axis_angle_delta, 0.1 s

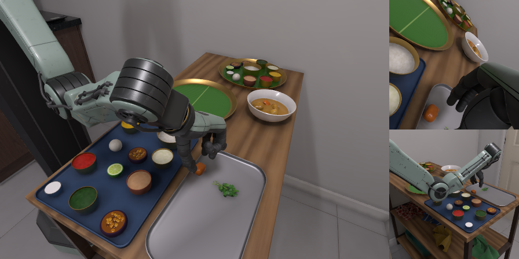R 686 102 79, 17 0 -98, -1 100 0, 42, tips 19 26 149, 31 87 150, 8 87 150, -13 49 80. Base. Camera 874 -172 456, -46 60 -65, 77 63 4

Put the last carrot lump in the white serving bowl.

position: -0.3 0.4 -0.4; gripper: 4.5; thumb: 0.0 -0.2 0.0; index: 0.0 0.2 0.0; middle: 0.0 0.2 0.0; ring: 0.0 -0.1 0.0
base: 0.0 0.0 0.0
